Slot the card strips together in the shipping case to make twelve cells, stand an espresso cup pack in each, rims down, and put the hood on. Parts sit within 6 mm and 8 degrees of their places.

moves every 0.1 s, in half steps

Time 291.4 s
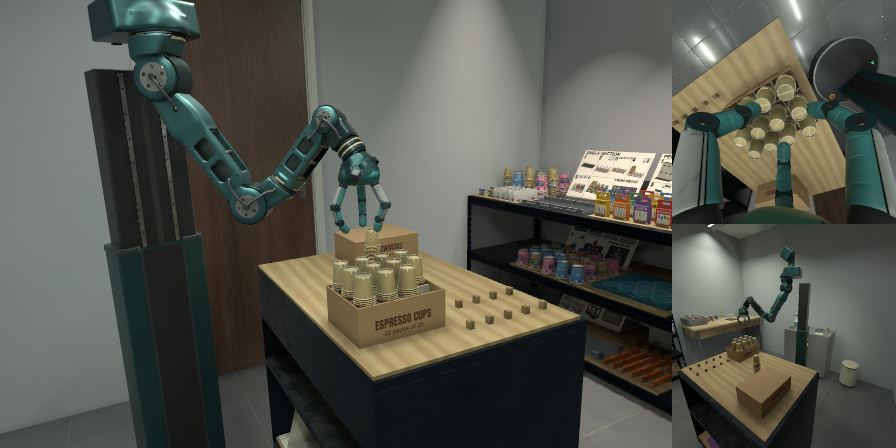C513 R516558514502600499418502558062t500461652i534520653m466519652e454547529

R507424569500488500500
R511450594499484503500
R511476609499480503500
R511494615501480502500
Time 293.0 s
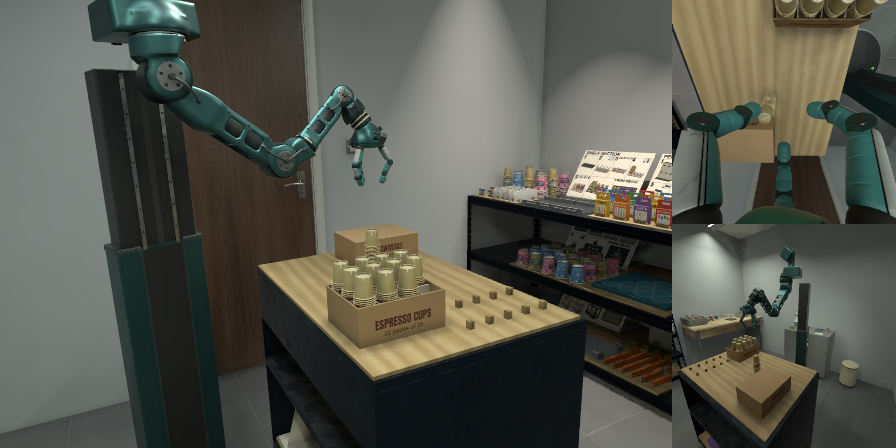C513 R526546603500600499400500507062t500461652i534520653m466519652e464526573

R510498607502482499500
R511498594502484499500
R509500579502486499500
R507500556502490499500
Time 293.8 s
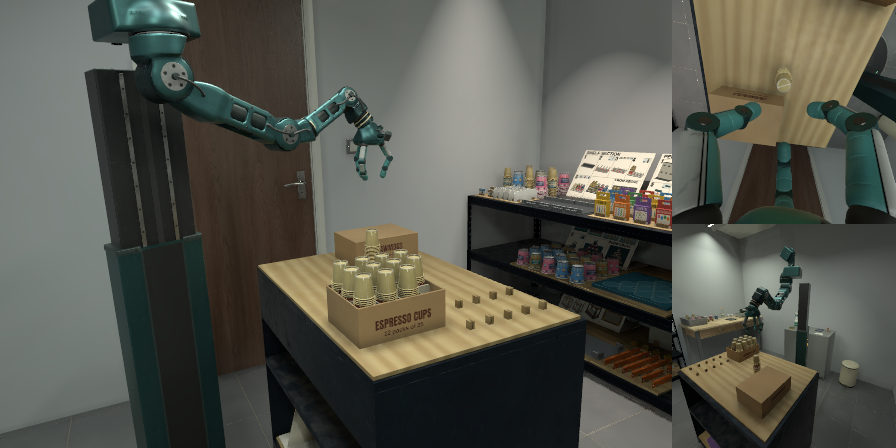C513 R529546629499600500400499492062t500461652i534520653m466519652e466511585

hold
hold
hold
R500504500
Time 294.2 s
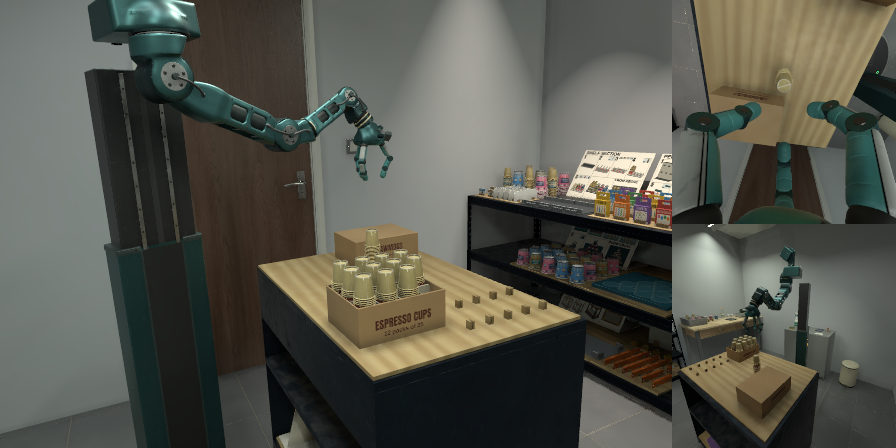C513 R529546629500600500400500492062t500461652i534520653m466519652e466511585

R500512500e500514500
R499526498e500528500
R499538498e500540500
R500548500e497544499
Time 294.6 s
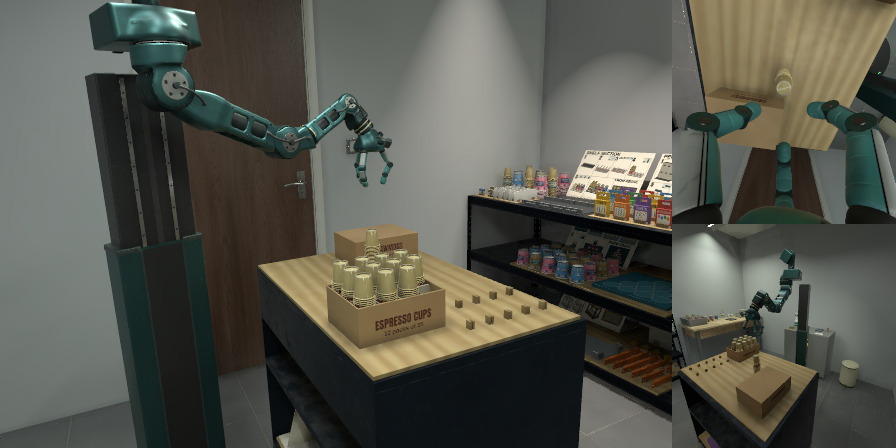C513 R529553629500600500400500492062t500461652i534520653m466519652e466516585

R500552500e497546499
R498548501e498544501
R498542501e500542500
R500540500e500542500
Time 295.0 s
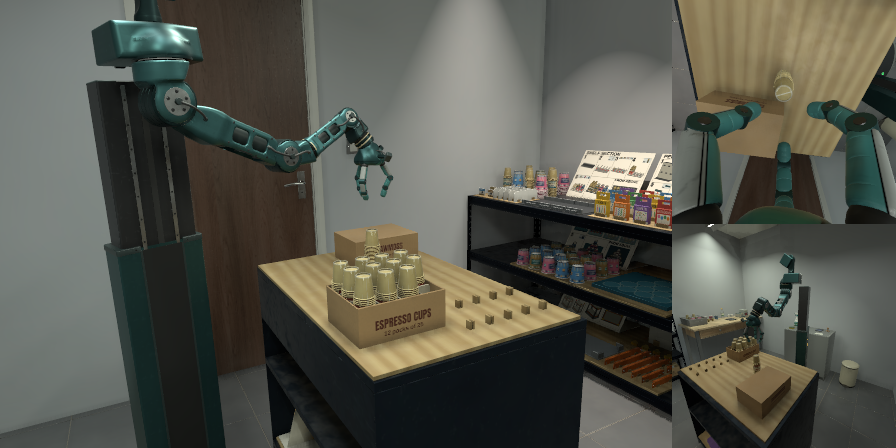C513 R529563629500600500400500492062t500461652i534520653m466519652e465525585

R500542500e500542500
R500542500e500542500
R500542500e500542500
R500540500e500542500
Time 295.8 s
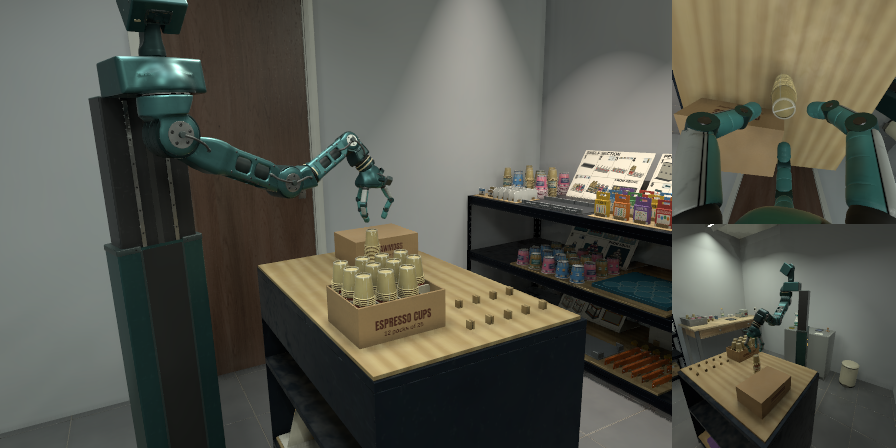C513 R529581629500600500400500492062t500461652i534520653m466519652e466543585

R500530500e501538502
R500516500e501522502
hold
hold
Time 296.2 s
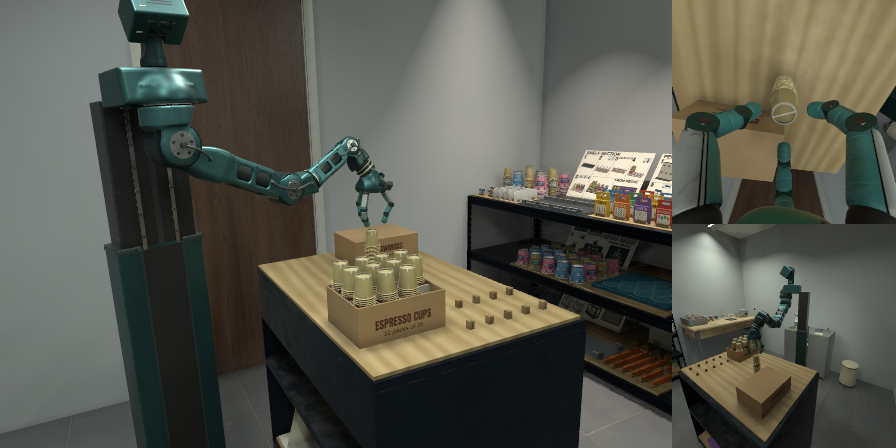C513 R529583629500600500400500492062t500461652i534520653m466519652e466548585

hold
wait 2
R500496500
R500494500
R500498500
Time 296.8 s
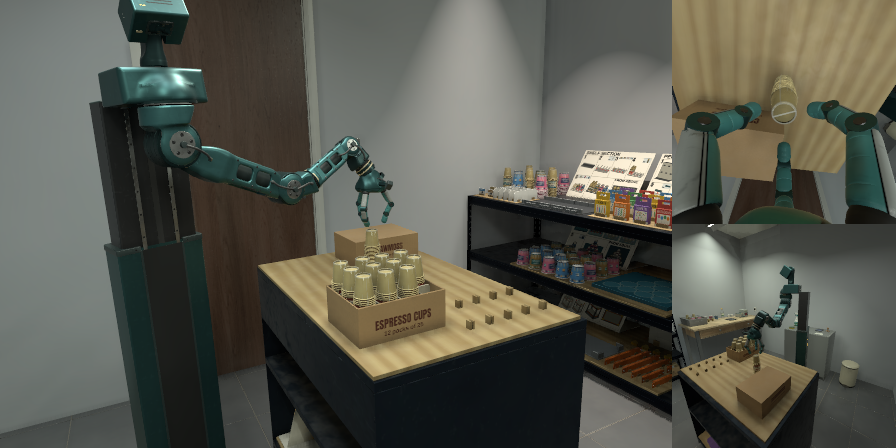C513 R529583629500600500400500492062t500461652i534520653m466519652e466548585

R500506500
hold
hold
hold
hold
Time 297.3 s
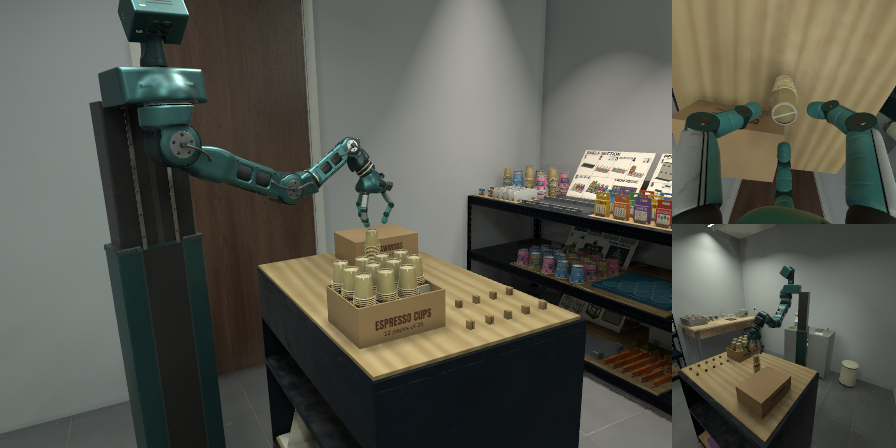C513 R529584629500600500400500492062t500461652i534520653m466519652e466548585

hold
R500518500
R498538501t500502500i497499500m502499500
R497550499m503498500
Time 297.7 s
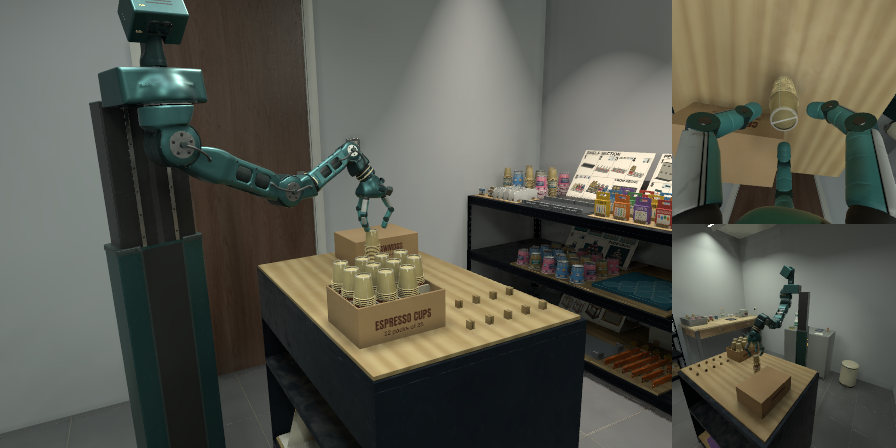C513 R529587629499600500400499492061t500461652i534520653m466519652e465549585

R500548500t500506499i492495498m508495498
R500544500t500501500i499500500m501500500
R500532500t500505499i493496498m506497498
R500518500t500500501i502501501m498501501
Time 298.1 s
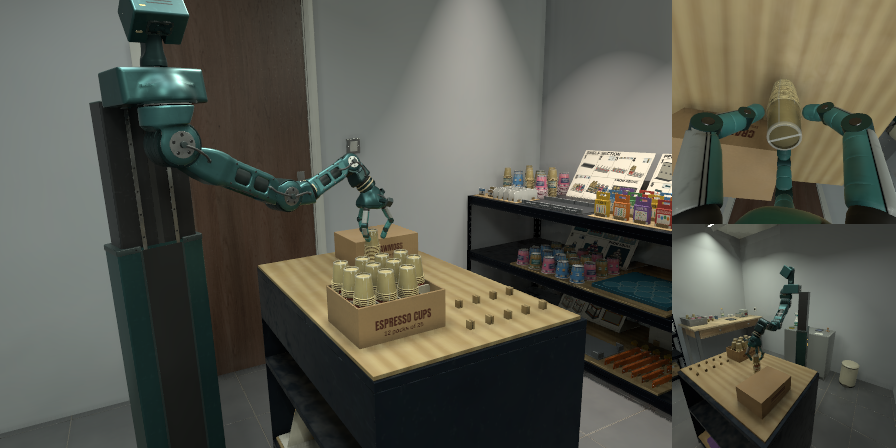C513 R529597629499600500400499492049t500466652i528516651m472516651e464552584

hold
hold
Rt500503500i498499500m502499500
Rt500506500i496498500m504498500
hold
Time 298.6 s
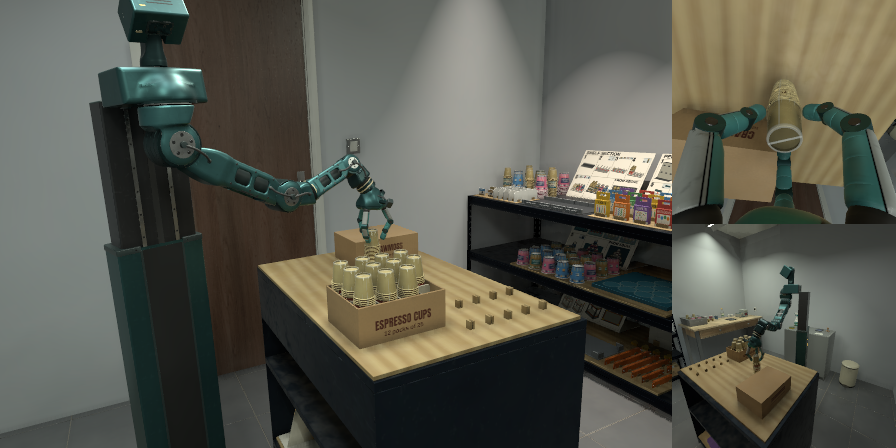C513 R529597629500600500400500492050t500467653i529517652m471517652e464553584

Rt500505500i496498500m504498500
Rt500506500i496498500m504498500
Rt500506500i496498500m504498500
Rt500501500i499500500m501500500
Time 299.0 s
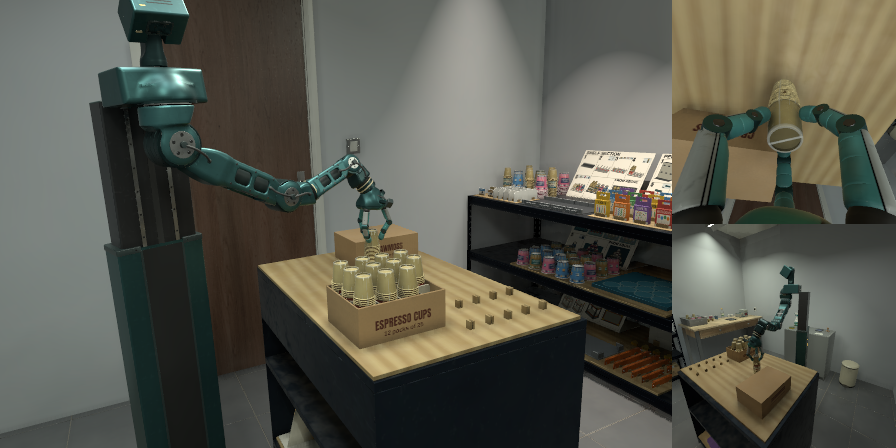C513 R529597629500600500400500492040t500473653i525515653m475515653e464553584

Rt500505497i493496497m507496497
Rt500510495i487493494m513493494
Rt500514494i483490492m517490492
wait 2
R506486489500504500500
R515472474499508498500
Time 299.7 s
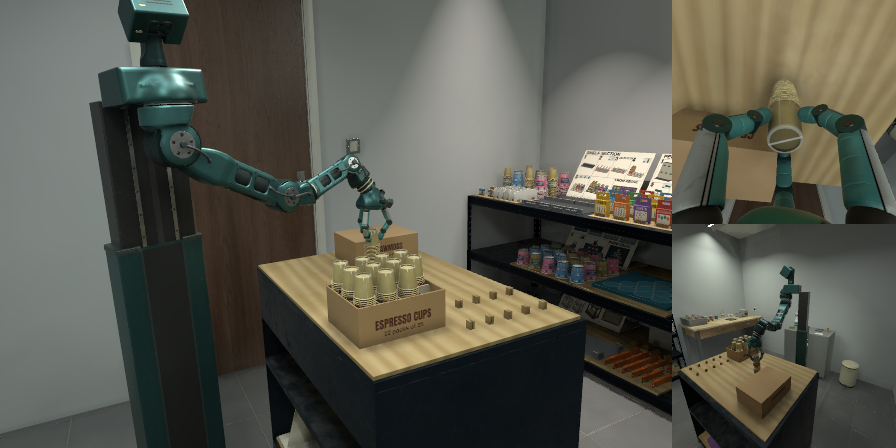C513 R529596628499600500400500493037t500474652i524514652m476514652e464553584

R533466446499518498500
R547470423499526498500
R560474408501532497500
R562476407501534497500
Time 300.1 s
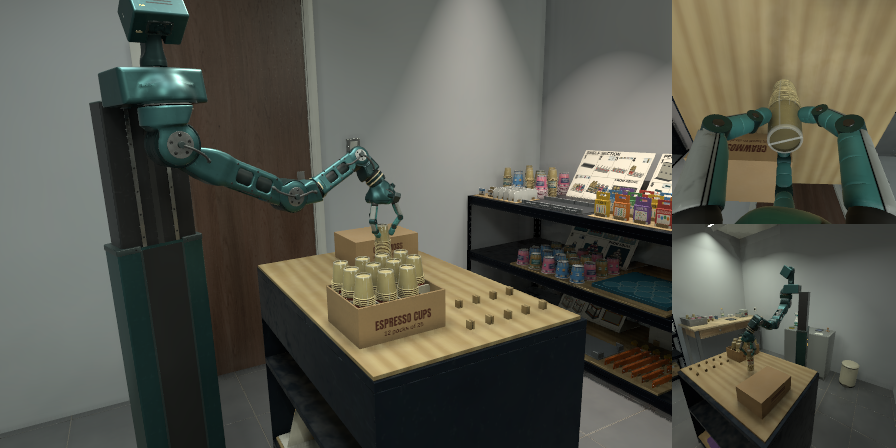C513 R538590614501600500400501510037t500474652i524514652m476514652e469552578

R560480404501534497500
R558480402502534495500
R549478398500534496500
R541474395501534497500
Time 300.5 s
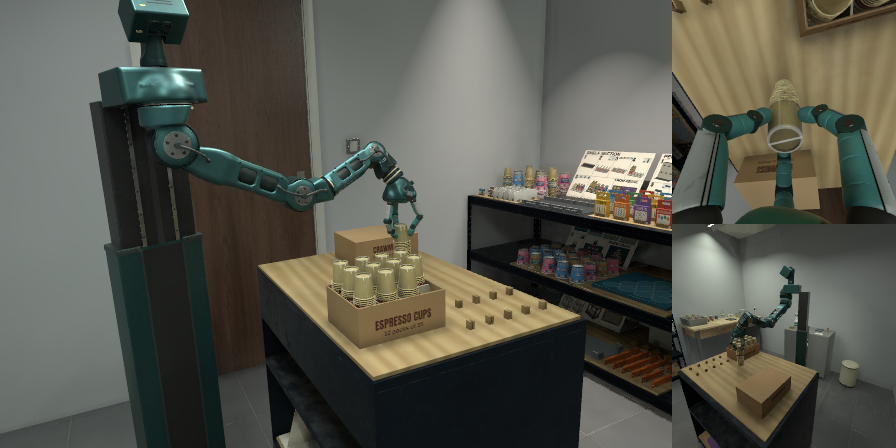C513 R550586594504600501406504534037t500474652i524514652m476514652e476550569

R534472393500536500500
R532468394500538500500
R535462397501538497500
R540460402500538496500
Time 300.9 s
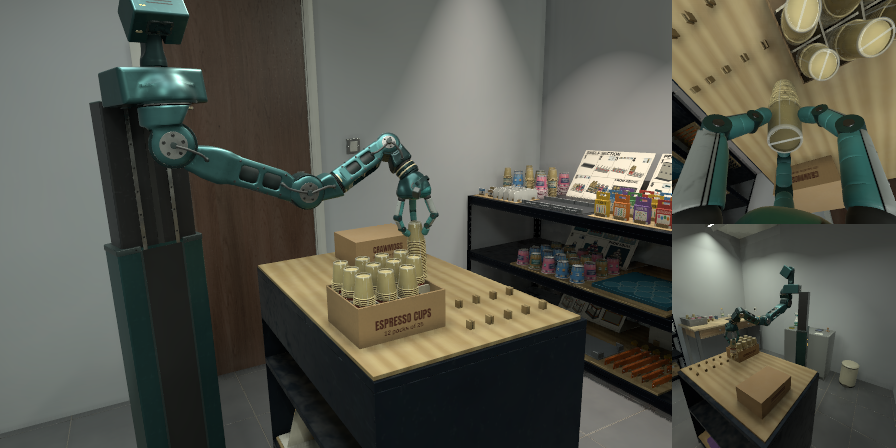C513 R557579572505600501418504557037t500474652i524514652m476514652e482546560

R542460403499536494500
R542462401499536494500
R529468402500538496500
R514470404499538498500
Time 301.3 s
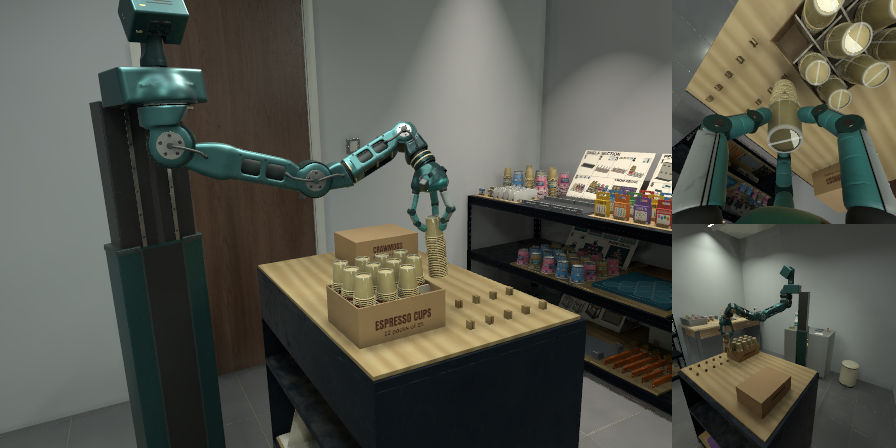C513 R565571551509600499437506577037t500474652i524514652m476514652e488537551

R493476414500538504500
R474480426501536508500
R459488442503534512500
R456496456503530512500
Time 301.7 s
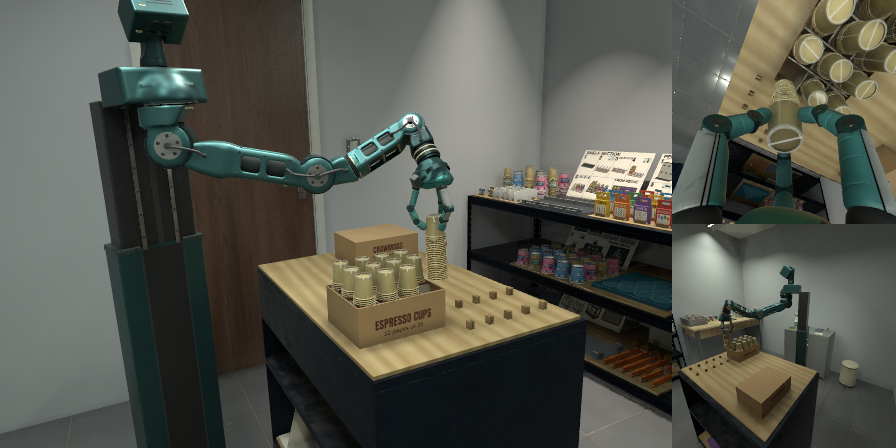C513 R561567535504600499459503591037t500474652i524514652m476514652e490534544

R469510474503520507500
R484520489502508504500
R495516498
hold
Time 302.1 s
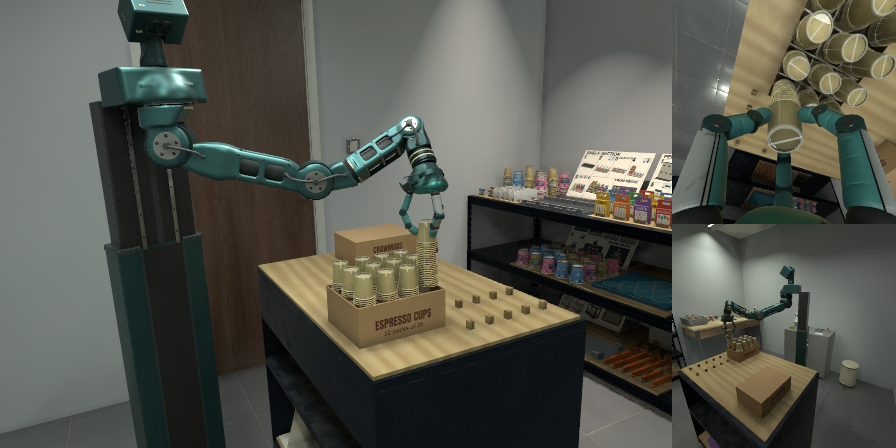C513 R556570532500600500467500594037t500474652i524514652m476514652e490538542

hold
hold
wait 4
R498504501
R498508501
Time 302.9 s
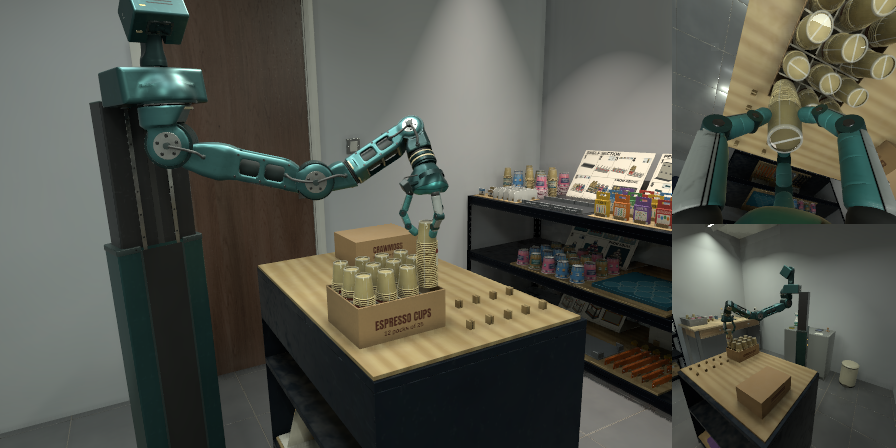C513 R556570532500600500467500594037t500474652i524514652m476514652e490538542

R498508501
R500506500
R500508500
R502508499
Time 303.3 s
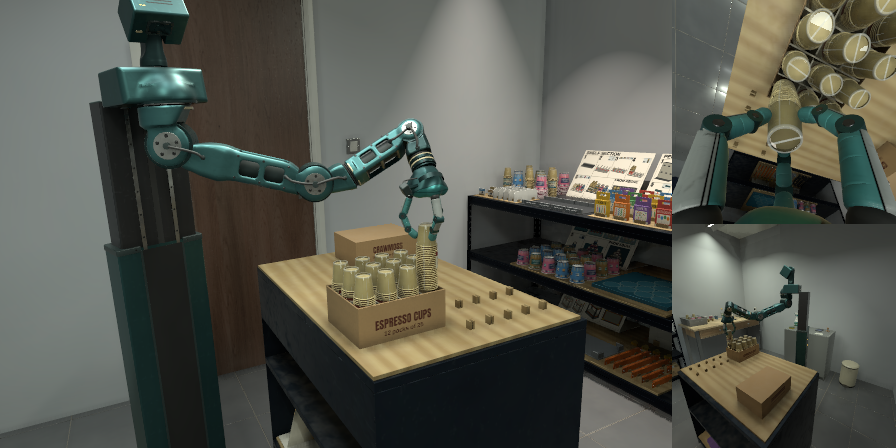C513 R556572532500600500467500594037t500474652i524514652m476514652e489539542

R504508498
R504508498
R500510500
R500508500
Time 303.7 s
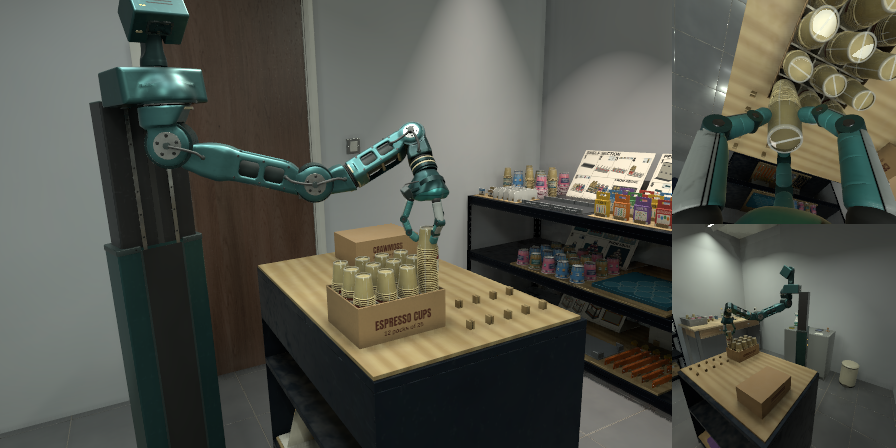C513 R557574532500600500467500594037t500474652i524514652m476514652e489539542

hold
hold
hold
R497520499
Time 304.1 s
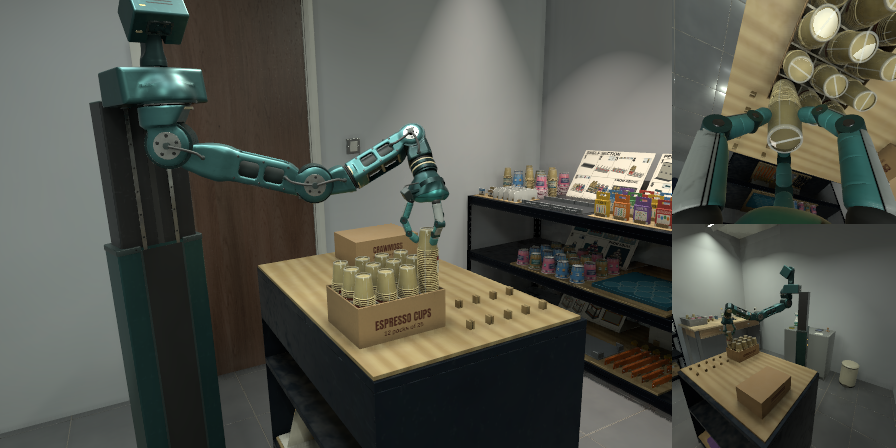C513 R557575532500600500467500594037t500474652i524514652m476514652e489539542

R497544499
R499568498501500502500
R500572500
R500566500
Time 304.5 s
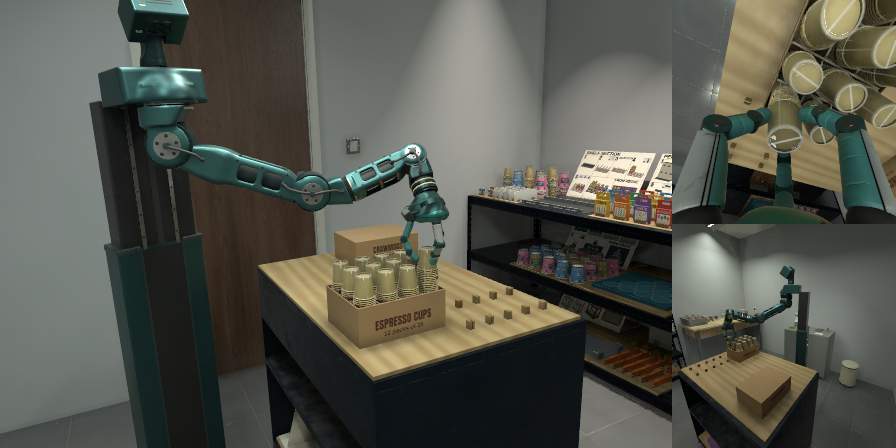C513 R557588532499600501467499594037t500474652i524514652m476514652e487544541

R500550500
R500538500
R497526499
R500512500
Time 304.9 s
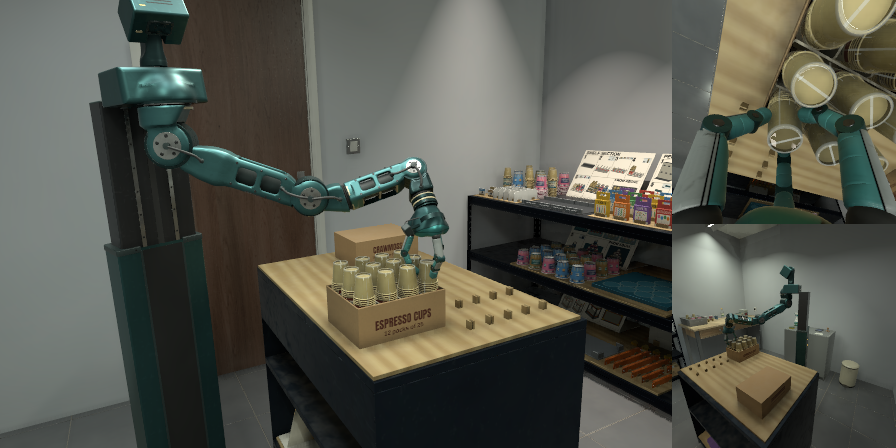C513 R556596532499600500467499594037t500474652i524514652m476514652e486547541

R500504500
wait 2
Rt500506498i492496497m508495497
Rt500500499i499500500m501500500
Rt500499500i501500500m499500500
Rt500499500i501501500m499501500
Rt500498500i502501500m498501500
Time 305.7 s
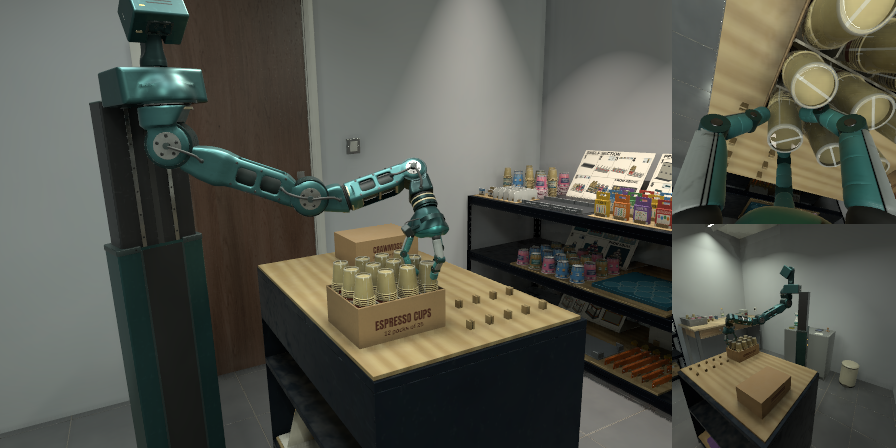C513 R557596532499600500467499594041t500472652i526515652m474515652e486547541

Rt500497500i502501500m498501500
Rt500494500i504502500m496503500
Ri504502500m497502500
Ri502501500
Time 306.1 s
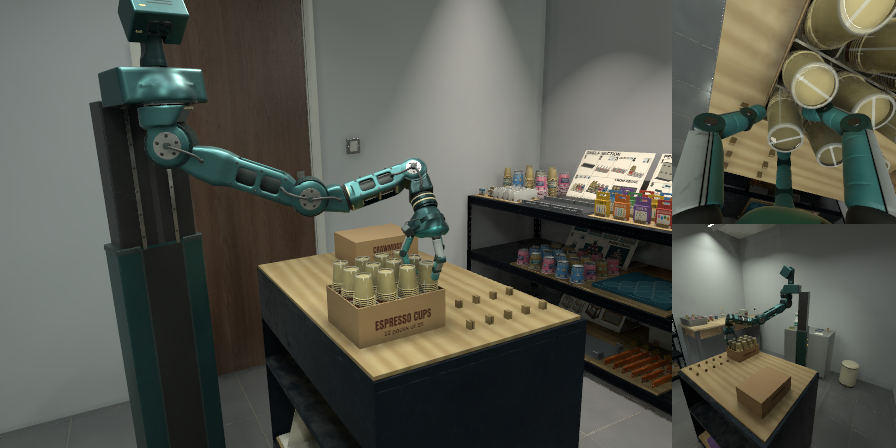C513 R557596532499600500467499594051t500466652i530517652m471517652e486547541

hold
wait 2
R500480500t500494500i505503500m495503500
R499458498t500488500i510506500m490506500
R498430495t500484500i514508500m486508500
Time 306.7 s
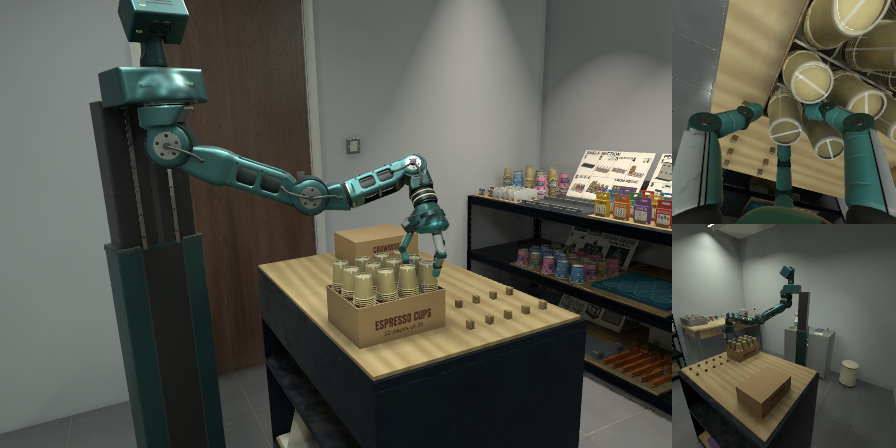C513 R557592532500600500467499594061t500460652i534519652m467519652e486546541

R493418488t500483500i516509500m484509500
R477424468498506496500t500482500i516509500m484509500
R461444445496512495500t500482500i516509500m483510500
R447472425495514493500t500482500i516509500m484509500
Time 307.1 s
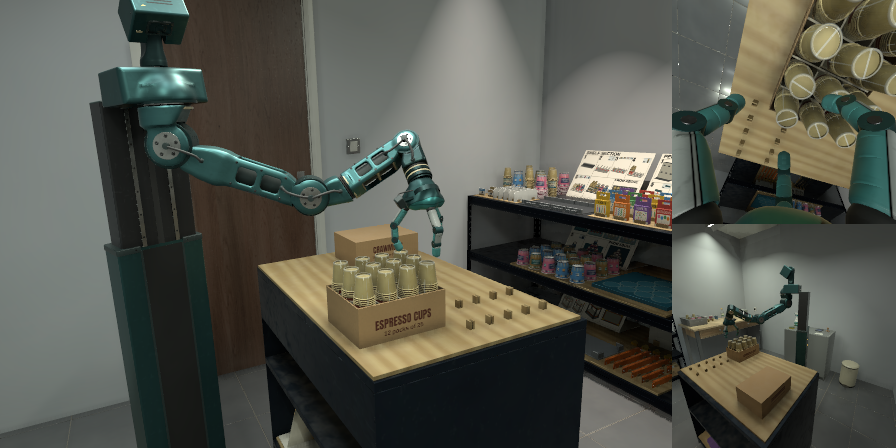C513 R552577526502600499471502596105t500438653i552530653m448530653e486548539

R439490416493516494500t500484500i516509500m484509500
R433502412490516493500t500485501i516509500m485509500
R432502414490516493500
R431502417490516493500t500493500
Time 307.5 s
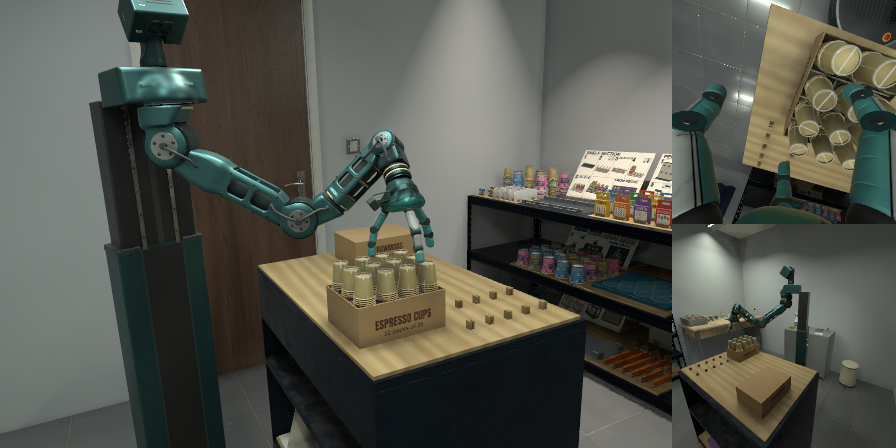C513 R539576508508599493482508598148t500418653i572542653m428542653e479560531

R429502418489516494500t500496499
R427502419489516494500t500499499
R424502422489516494500
R423500425489518496500
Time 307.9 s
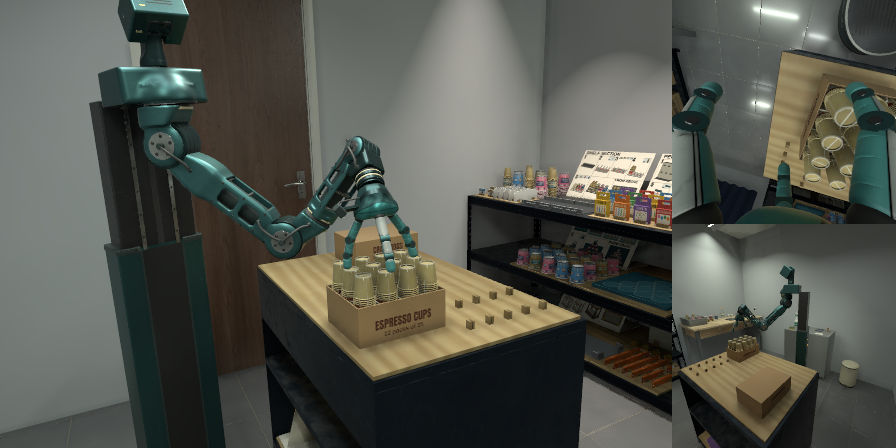C513 R524576491512598485494516598148t500416653i573542653m427542653e471570524

R424500426489518496500
R424500431490518498500
R425500435490518498500
R436500443493516499500
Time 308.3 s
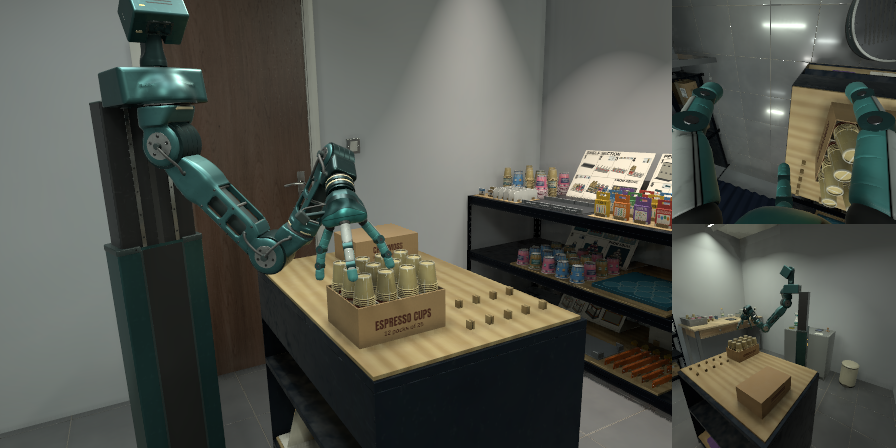C513 R508576477512596476507523597148t500416652i573542653m427542653e463576518

R447500454496514500500
R462500469496510500500
R473500479
R486500489498504501500
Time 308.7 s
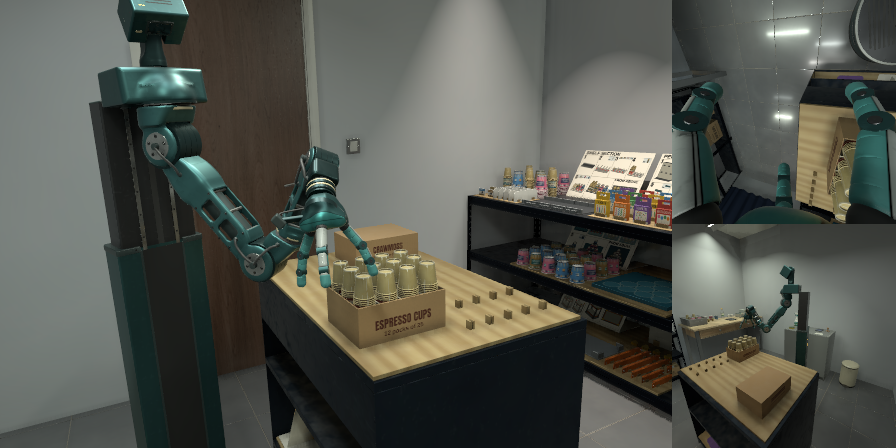C513 R499576469511596473514525596148t500416652i573542653m427542653e459579515

hold
hold
hold
B499500500
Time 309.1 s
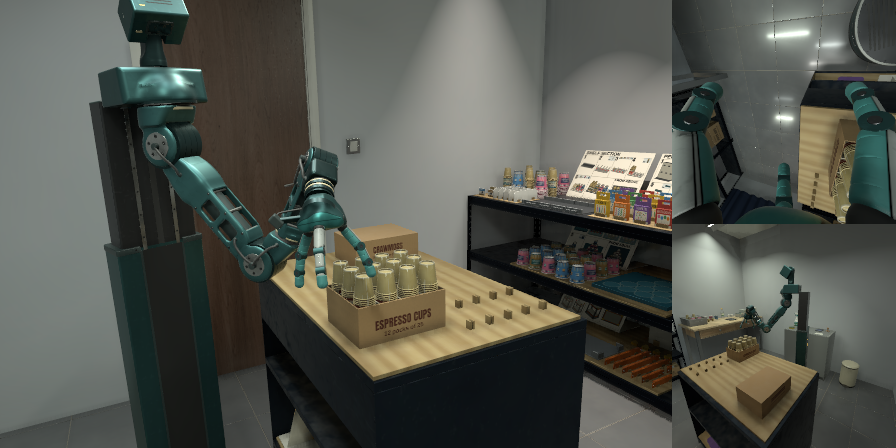C513 R499576469511596473515526595148t500416652i573542653m427542653e459579515

B495500500
B489500500
B482500500
B476500500
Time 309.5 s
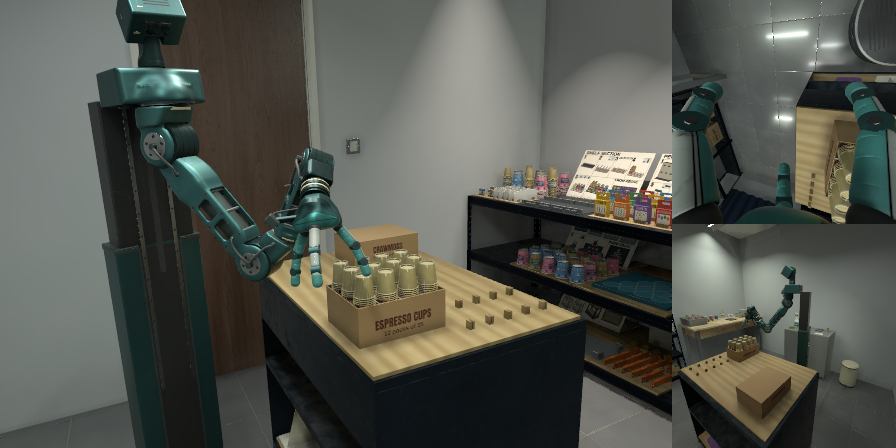C513 R496576472510596473515526596148t500416652i573542653m427542653e456579518

B470500500
B464500500
B459500500
B454500500
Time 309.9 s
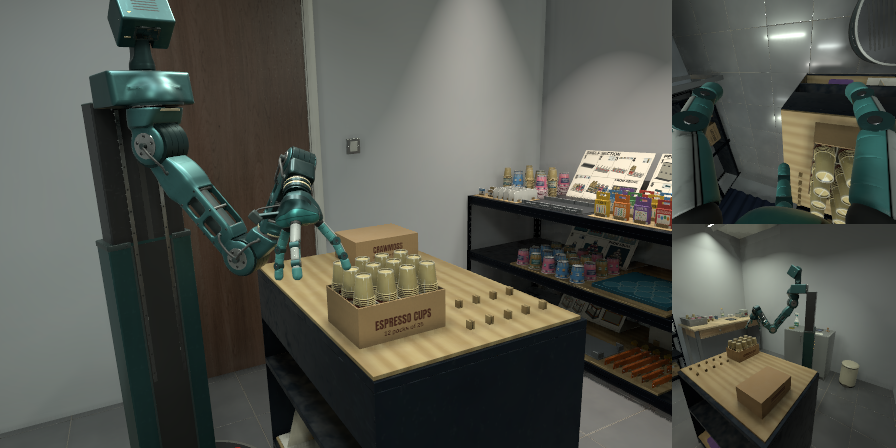C513 R485576484511596473515526595148t500416652i573542653m427542653e447579528

B449500500
B444500500
B440500499
B436500499
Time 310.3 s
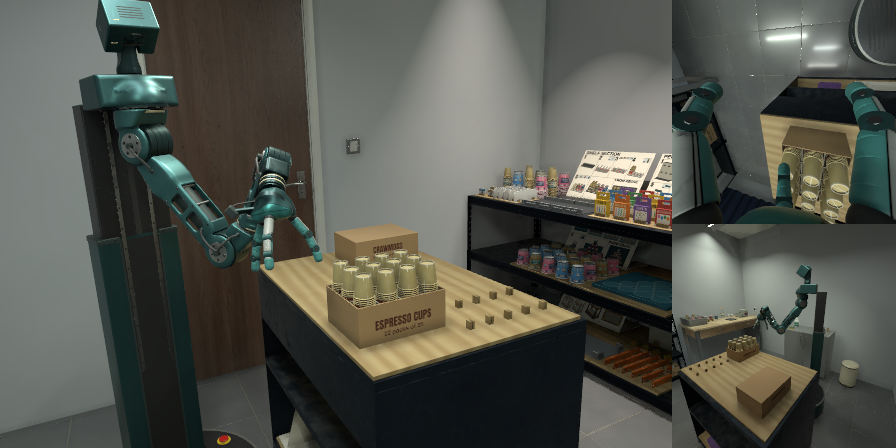C513 R469576501511596473515526595148t500416652i573542653m427542653e431579545

B433500500
B430500500
B428500500
B426500500
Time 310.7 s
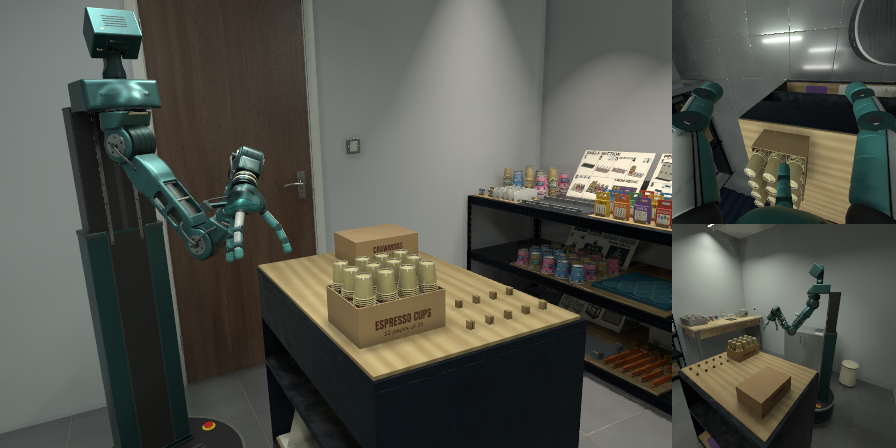C513 R449576523511596473515526595148t500416652i573542653m427542653e412579566

B424500500
B423500499
B422500499
B422500500
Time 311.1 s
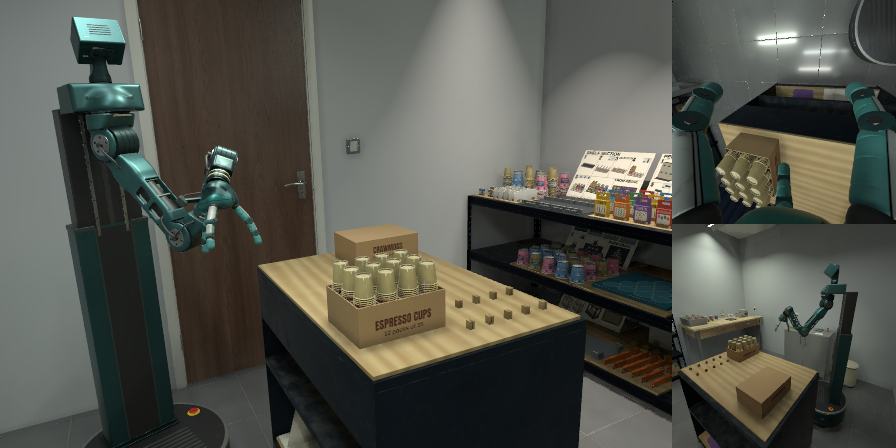C513 R427576547511596472515526595148t500416652i573542653m427542653e390579590

B424500500
B424500500
B426500499
B428500500
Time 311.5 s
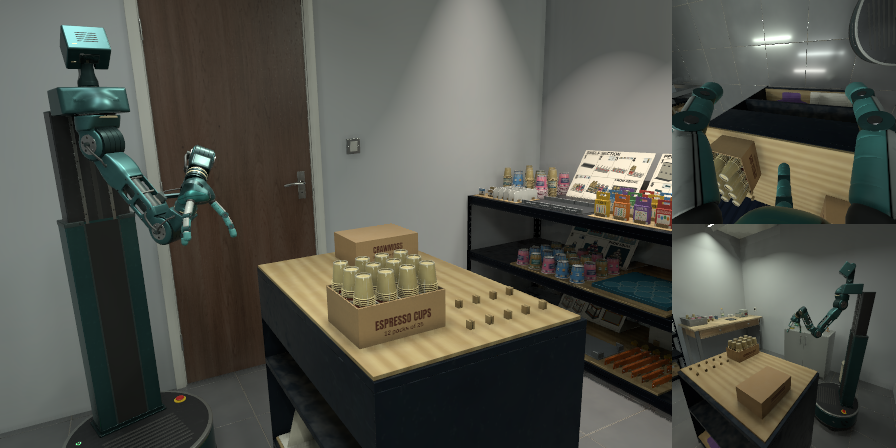C513 R406576570511596472515526595148t500416652i573542653m427542653e369579613

B431500500
B434500500
B437500499
B441500500
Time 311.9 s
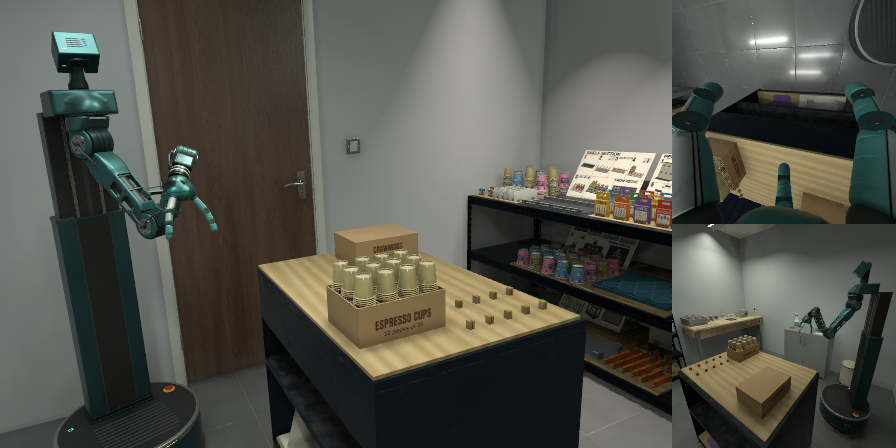C513 R388576590511596472515526595148t500416652i573542653m427542653e351579634

B445500500
B449500500
B455500499
B460500500
